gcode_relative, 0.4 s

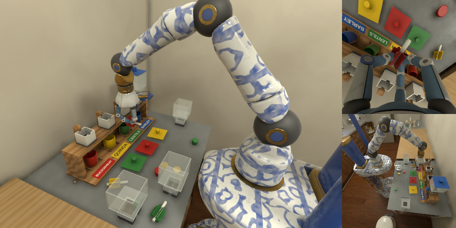R 566 -66 191, -1 -13 -99, 1 99 -13, 10, tips 0 -18 144, 6 9 140, -5 9 140. Base. Camera 211 476 609, 27 -82 -51, -93 -35 7

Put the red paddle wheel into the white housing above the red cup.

G91 G1 X59.0 Y68.1 Z23.6 A0.0 B0.0 C0.0 S13.4
